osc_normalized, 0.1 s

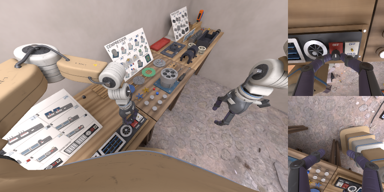R 297 -303 211, 0 0 -100, -98 21 0, 50, tips 0 -34 146, 0 33 146. L 292 87 84, -9 -13 -99, 82 -58 0, 16, tips 0 16 145, 0 -16 146. Base. Camera 90 4 608, 58 5 -81, 8 -100 0

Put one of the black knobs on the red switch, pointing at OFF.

[0.000, 0.000, 0.000, 0.000, 0.000, 0.000, 0.20, 0.000, 0.000, 0.000, 0.000, 0.000, 0.000, -0.002, -0.003, -0.013, 0.000, 0.000, 0.000, 0.98, 0.000, 0.000, 0.000, 0.000, 0.000, 0.000, 0.000, 0.000, 0.000]
